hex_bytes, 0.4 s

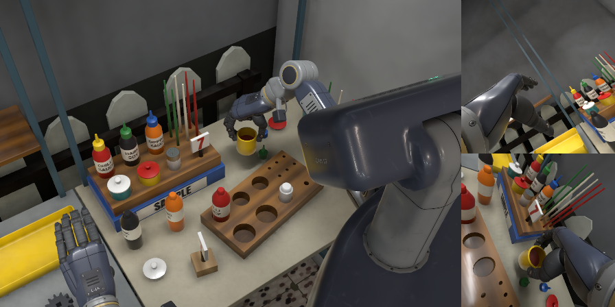R 39 953 906, 0 100 1, -98 0 19, 45, tips 15 13 124, 24 73 125, 6 73 125, -10 41 57, -21 41 52. L -255 816 506, -35 50 79, 20 87 -46, 96, tips 15 12 123, 21 -106 124, 4 -106 125, -13 -107 122, -28 -104 102. Base. Camera 1070, 0 75 66, 100 0 0

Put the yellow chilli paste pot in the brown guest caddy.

C606686EA80A803608B098008008008008008008008008007FD8097F4800800800800800800800800800000800800800800800800800800800800800800800800800800800800
